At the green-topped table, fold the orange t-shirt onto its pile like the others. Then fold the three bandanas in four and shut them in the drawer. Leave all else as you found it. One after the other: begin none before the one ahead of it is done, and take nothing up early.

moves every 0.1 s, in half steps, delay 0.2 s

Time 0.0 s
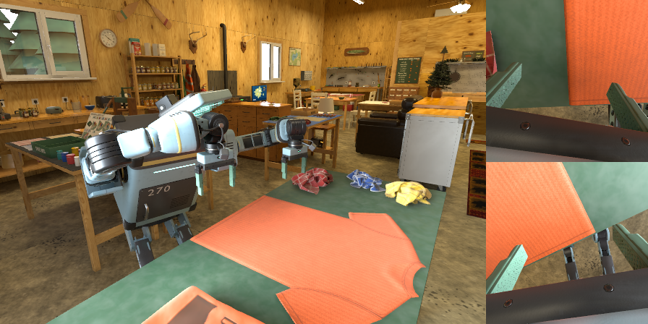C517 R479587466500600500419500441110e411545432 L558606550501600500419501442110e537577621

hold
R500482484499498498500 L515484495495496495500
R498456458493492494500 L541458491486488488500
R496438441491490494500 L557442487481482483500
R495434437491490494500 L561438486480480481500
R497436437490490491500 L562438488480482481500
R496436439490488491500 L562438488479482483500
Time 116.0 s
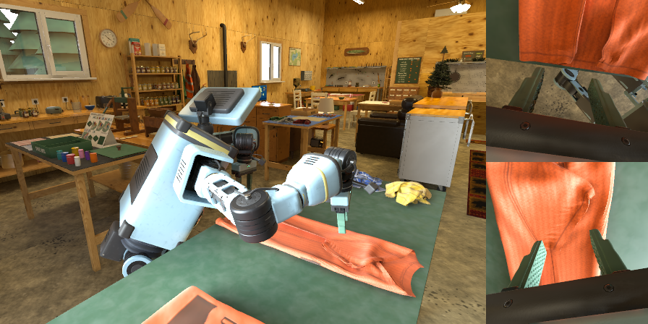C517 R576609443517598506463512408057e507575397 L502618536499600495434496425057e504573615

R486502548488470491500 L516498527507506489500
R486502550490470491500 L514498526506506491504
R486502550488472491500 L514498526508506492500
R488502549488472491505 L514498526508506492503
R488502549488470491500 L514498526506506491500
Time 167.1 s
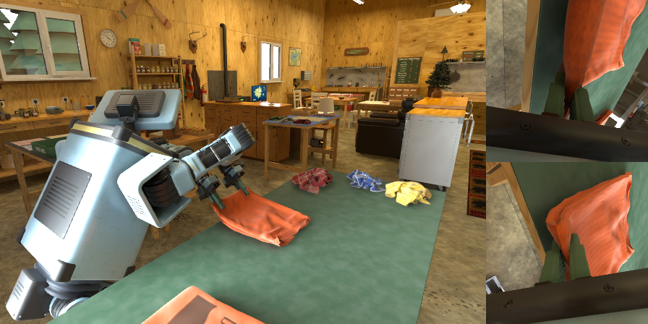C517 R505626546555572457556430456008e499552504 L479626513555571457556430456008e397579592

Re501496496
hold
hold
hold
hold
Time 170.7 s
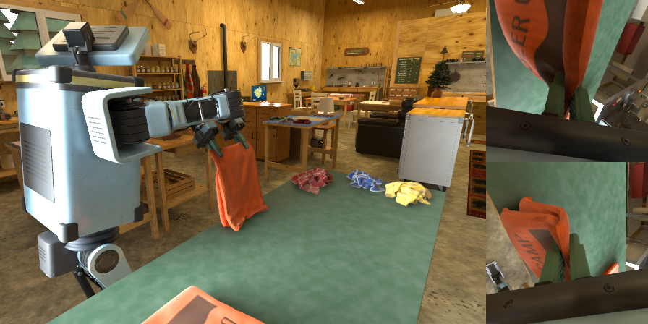C517 R505573546553574459558433454008e489522494 L479573513553574459558433455008e385552572

hold
hold
hold
hold
hold
hold
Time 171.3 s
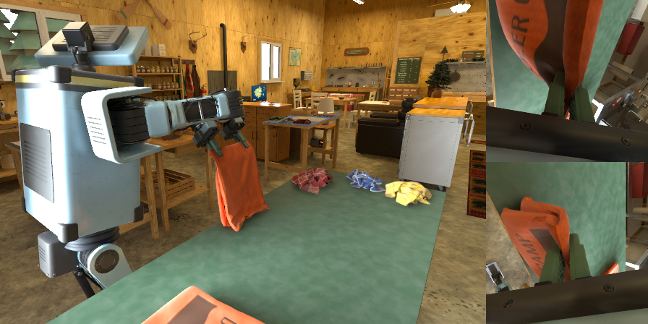C517 R505572546553574459558433454008e489521494 L479572513553574459558433455008e385552572

hold
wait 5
R498480501504502507500e503480495 L496480501506502508500
R495460503509504513500e505460489 L491462504511506513500
R495452503513504513500e504452484 L491454504513506513500
R495458503511504515500e504456484 L488458505513504515500
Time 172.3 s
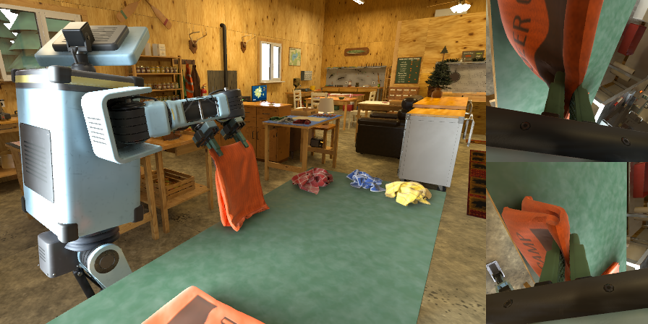C517 R505571546551576459559435453008e490520494 L478571513551576460560435453008e387550572

R495456503511504515500e504456484 L488456507511504515500
R495458503511506515500e502458484 L490460508511506515500
R495466505512510511500e497464489 L487468513511510513500
R495482505510514509500e495472497 L479482520510514511500
R492490506508514508500e494476501 L477488525508516508500
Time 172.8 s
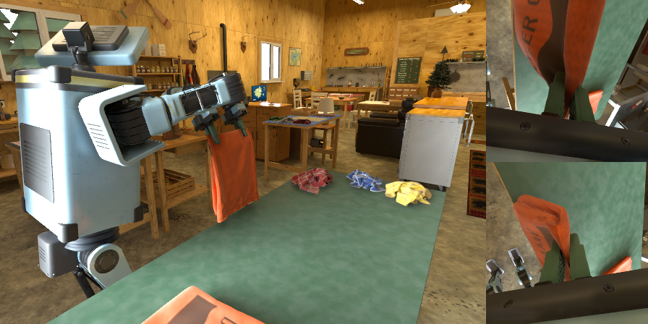C517 R503559547538586466565449444008e491507489 L476559515539586466565449443008e392536570

R492488508508516508500e494480499 L479488526511516507500
R494484509511516507500e495484497 L480486524511516507500
R495488505510516509500 L478488523508516508500
R495490505508516508500 L478488523508516508500
R492490506508514508500 L480490524510514509500
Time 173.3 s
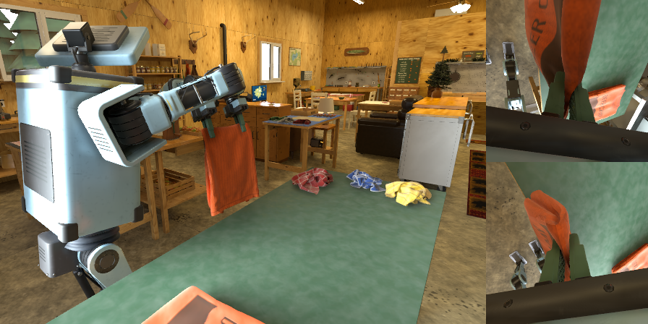C517 R502555549527591470560460431008e489501489 L470555521527592470559460430008e392530572

R492486508511514507500 L479488526510514509500
R494486509511516507500 L477488525510516509500
R492490508509516506500 L477490527511516507500
R487494509509516506500 L478492530509516504500
R487494511509516504500 L477494534509518504500
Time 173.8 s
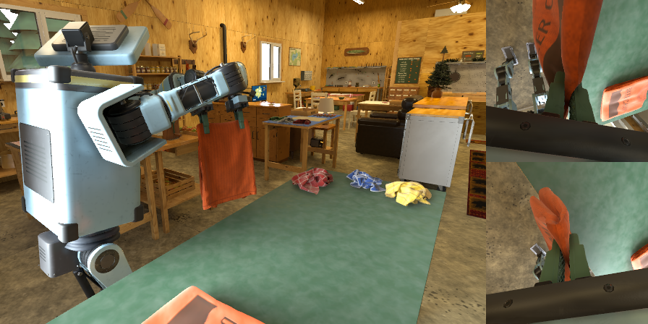C517 R500552551516596475551471419008e490501488 L464552528516596475551471419008e391526573

R487492511509518504500 L477492534509518504500
R487492509509518504500 L478492532509516504500
R487492509509516504500 L478492532509516504500e484476515
R487492511510516502500 L477494534511516505500e482466516
R487492511510516502500 L477492534511516505500e482470514
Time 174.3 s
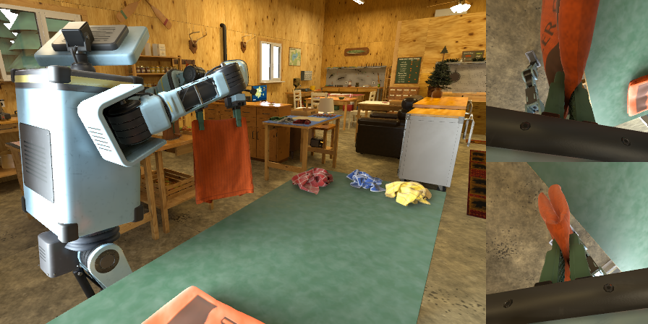C517 R497550554508598482539480410008e490501487 L458550537509598481539480410008e388523576

R487492511509516504500 L477492534509518504500e481470512
R487492511509516504500 L479492534509518504500e479468511
R487494511508518502500 L481492535508516502500e480476514
R485496511506518501500 L481496535506518501500e480490514
R485494511506518501500 L482496539506518501500e478486513
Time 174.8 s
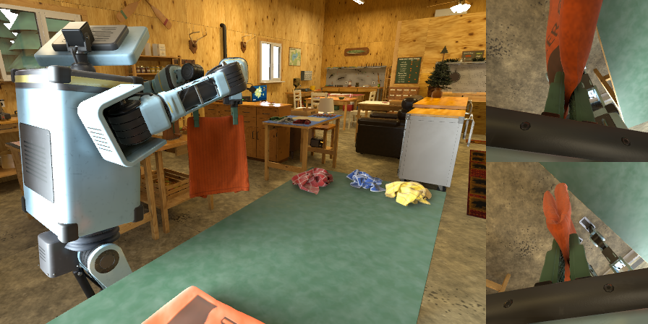C517 R493548557503599490525489404008e490500486 L452548546503599490524490404008e383514580

R485492511506518501500 L483492537506518499500e476474513
R484498508506518501500 L483496537506518499500e476482513
R485496511506518499500 L483496537506520501500e481492512
R487492511506518499500 L485492537506518501500e481494512
R486498509506518501500 L483498537506518501500e481496512
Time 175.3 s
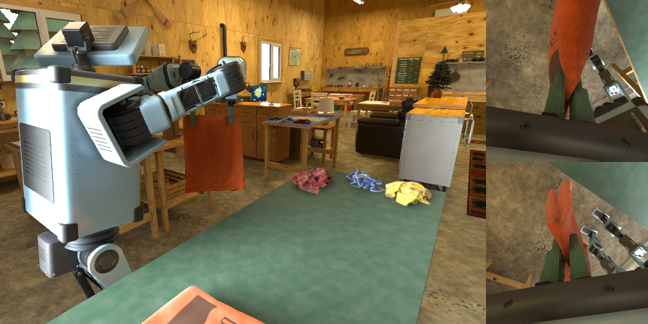C517 R489546560501600495507495400008e490499486 L447547557501600495506495400008e375509584

R485494511506520501500 L483494537506518499500e477486511
R485490511506520499500 L485492536506520499500e475476508
R485498511504518499500 L489498538506520499500e480484507
R489498512506520499500 L494498542506520499500e486494509
R488496514506520499500 L498494543506520499500e486498507
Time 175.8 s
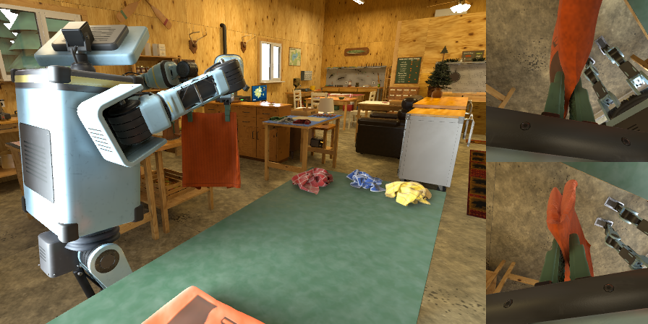C517 R485545563500600500490500400008e489499487 L443545566500600500490500401008e371507587

R489500512504520499500 L498498543504520499500e488502507
R488494514507520498500 L496494542507520498500
R489496512507522498500 L494496542507520498500
R487498511504520499500 L496498540507522498500
R489496512506520499500 L498496541507522498500
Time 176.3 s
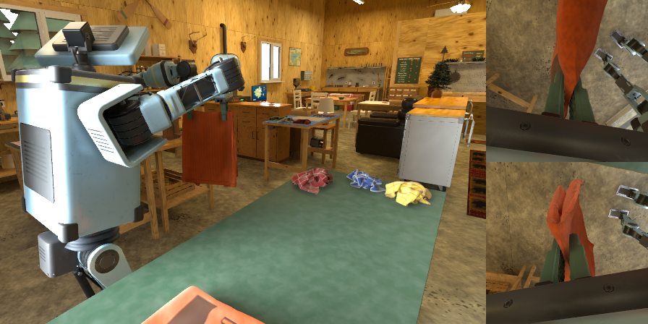C517 R482544566502600505472506404008e488497487 L442545578502600505471506404008e367506589

R493496513507518498500 L501498537507518498500
R495496511507518496500 L507496532507516498500
R495496511507516496500 L508496529507516496500
R496496509507516496500 L508496529507516496500
R496498509507516496500 L507498530507516496500
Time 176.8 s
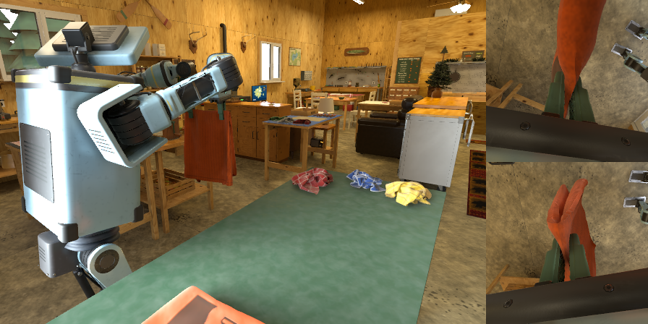C517 R479544570506599511453512412008e487496488 L442544589506599511453512412008e364507590

R493498511507516496500 L509498531507516496500
R493496511507516496500 L507496530507516496500
R496496509507514498500 L506496528507516496500
R499498506504510499500 L504498517505510497500
hold
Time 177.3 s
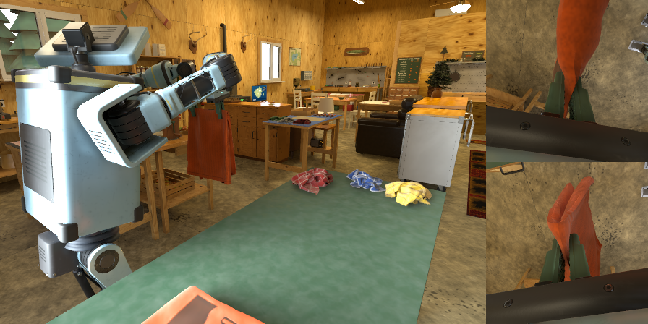C517 R478543572512598515443519420008e486495489 L444543597511598516443519420008e363507591

hold
hold
hold
hold
hold
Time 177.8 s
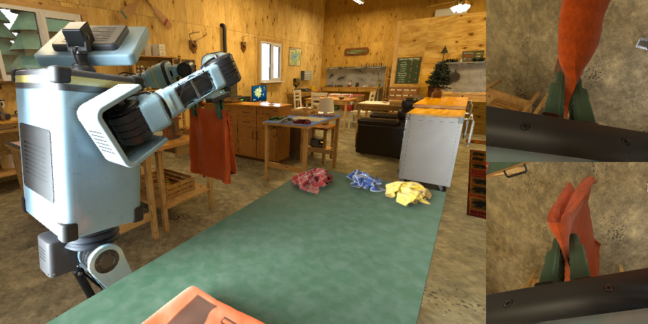C517 R478543573513598517440521423008e486494489 L444543599513598517440521423008e363507591

hold
B500500496
B499499490
B498497483
B498496476
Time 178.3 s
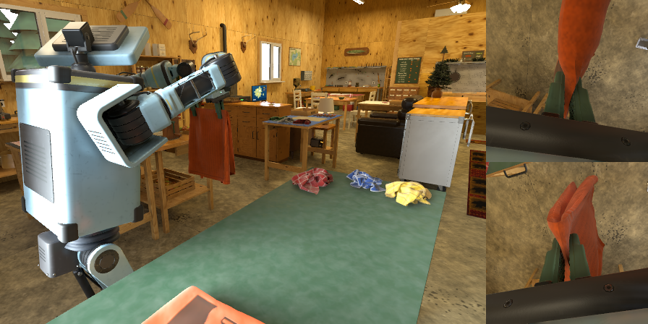C517 R478543573513598517439521423008e486494488 L445543599513598517439521424008e363507591

B497496469
B496495463
B496494457
B495493451
B495493446
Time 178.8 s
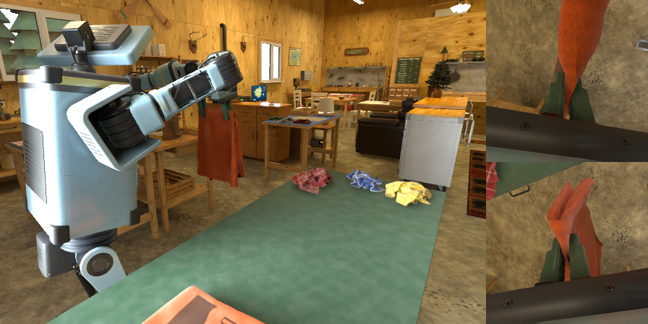C517 R488543560514598515432521430008e487494475 L457543589515598516432521430008e375507589

B494492441
B493491436
B493491432
R499498498 B493491428
B492490425
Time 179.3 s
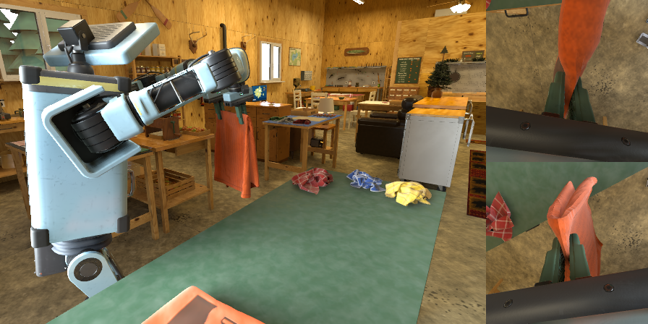C517 R504543529517598512419521446008e485494446 L480543564518598512419521446008e400507582

B492489422
B492489420
B492489418
B491489417
B491489417
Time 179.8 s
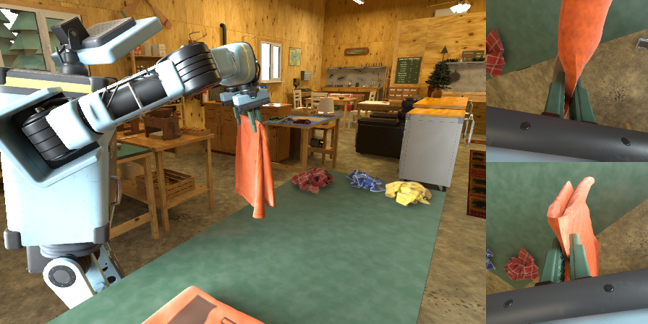C517 R515543483520598507406521472008e473494409 L502543523520598507407521472008e431507564

B491489417
B491489418
B492489419
B492489420
B492490422
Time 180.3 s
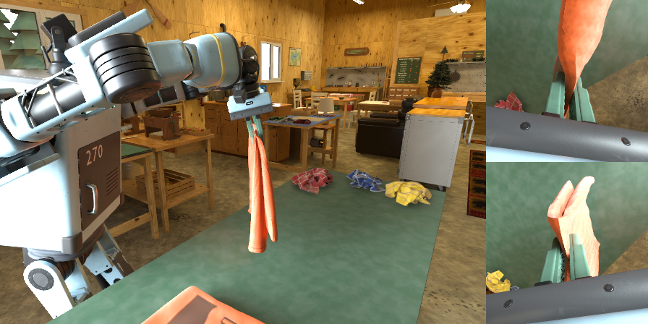C517 R509543427521598499402521506008e441494369 L511543469521598499402521506008e460507528

B492490425
B493490429
B493491433
B493492436
B494492440
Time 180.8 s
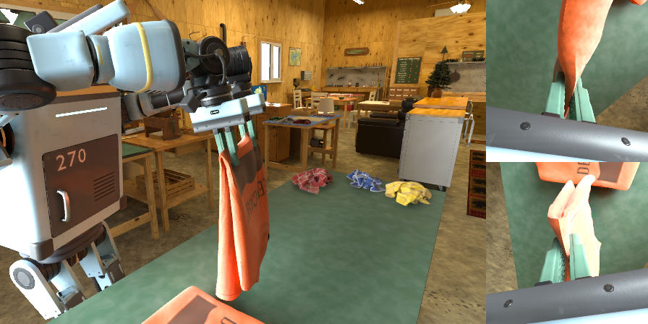C517 R492543388520598494407521531008e416494352 L506543428521598494407521531008e471507502

B495493447
B495493452
B496494457
B497495463
B497496470
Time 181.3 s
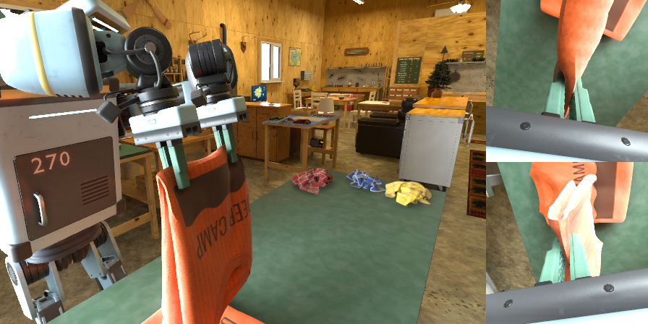C517 R469543357518598489417521552008e384494340 L491543393519598489417521552008e475507472

B497497477
B498498483
B499498490
hold
hold
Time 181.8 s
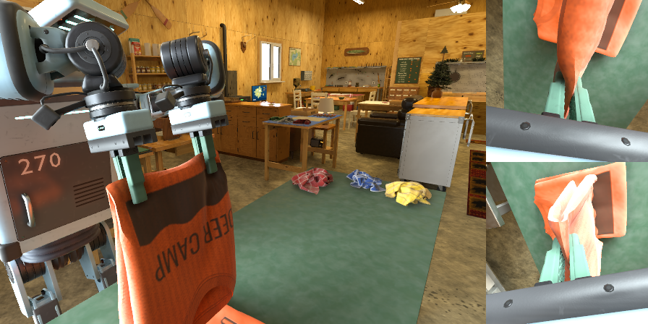C517 R458543347517598488422521559008e374494338 L484543381518598487422522559008e475507463

hold
hold
hold
hold
hold
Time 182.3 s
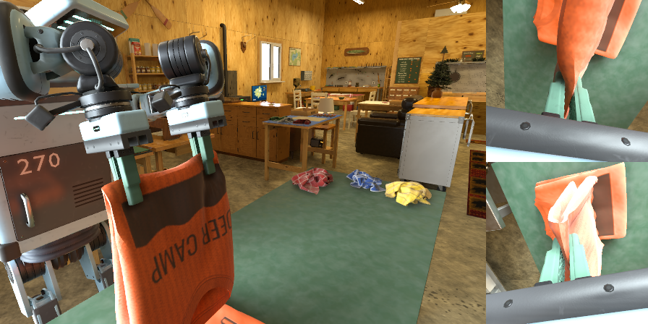C517 R458543347517598487422521560008e374494338 L483543380517598487423522559008e475507462

hold
hold
hold
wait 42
R515502487495500495500 L515502487495500495500
R531504475492500490500 L533502473492502490500
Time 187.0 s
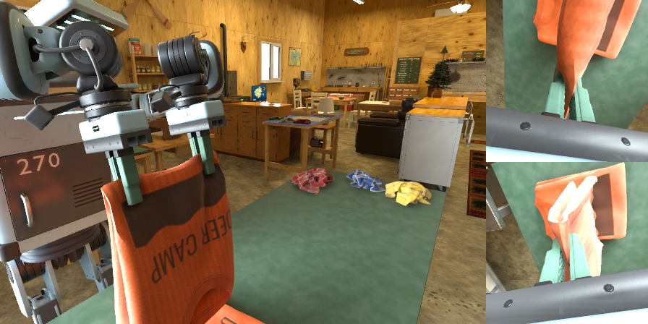C517 R458543347517598487422521560008e374494338 L483543380517598487423522560008e475507462

R539504468491502487500 L539504468491502487500
R539504468489502485500 L539504468489500487500
R536504470489500485500 L539502468489500487500
R536502470491500487500 L538502470491502486500
R536502470491500487500 L538502470491502486500
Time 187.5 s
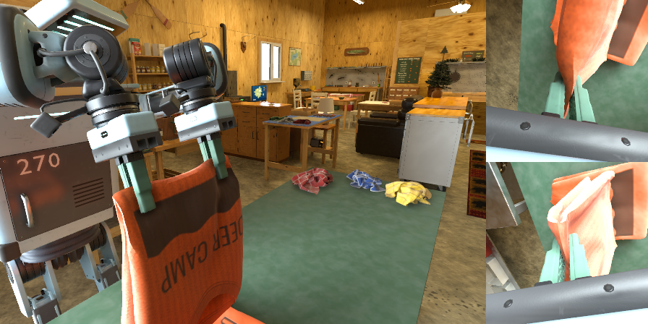C517 R466544339527594480426533558008e376497339 L492544373526594479425533557008e473509459

R538504470489500487500e510504509 L539502468489500487500
R538502470489502487500 L537502468489500487500
R536500472489502485500 L536502470489502487500
R536504470491500486500 L538502470491502487500
R538506470491500487500 L538506470491500487500e490504483
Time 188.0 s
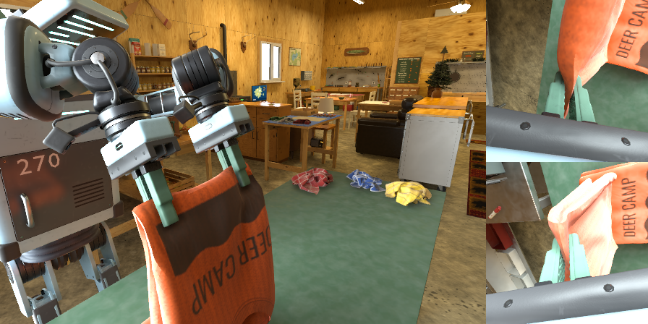C517 R475544332536589472430546555008e379499341 L501544365536589472430546555008e472510455

R538508472490500489500 L538508470491500487500e490504483
R538508472492500490500 L538506472491500487500e490508481
R538510472493500488500 L536510472491500487500e491512479
R538506472491500487500 L538506470491500487500e489512479
R538504472491500487500 L536506470490500489500
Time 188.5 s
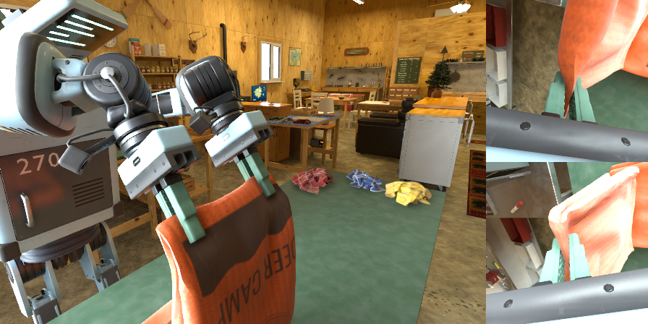C517 R487547323546581464436558550008e385505344 L513547356546581464436559550008e469513449

R538508472491500487500 L538508472490500489500
R540506472491500487500 L538506472491500487500
R535508473492500490500 L533506473493500488500
R515520487496500493500 L515520487496500493500
R495532503 L495530503
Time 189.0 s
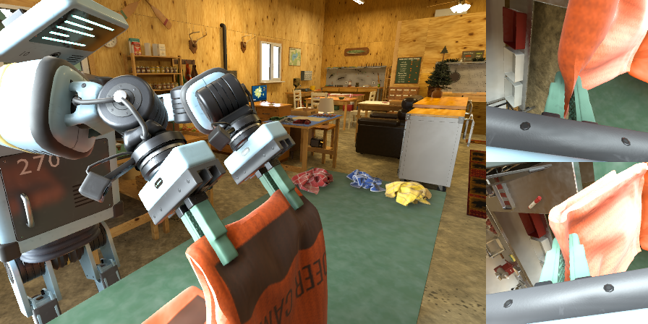C517 R496548315553573458442568545008e390510349 L522548349553573458442568545008e465516443

R486536509 L487536511
R485536513498500500500e484496480 L485536513
R480534516e481490477 L480534516498500500500
R472530522e474486471 L473532520
R467532525e474488471 L469532525
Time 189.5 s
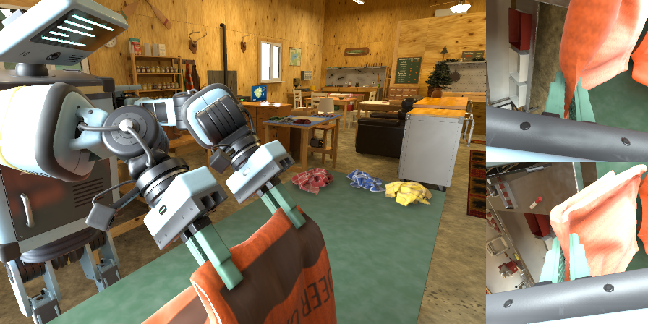C517 R496556315556571456444571543008e389513346 L522556349556571457444570544008e467521446

R467530525 L469528525
R468530523 L469530525e517502531
R468530523 L470532524
R468530523e480506479 L470530524
R470532524e481520475 L467532525
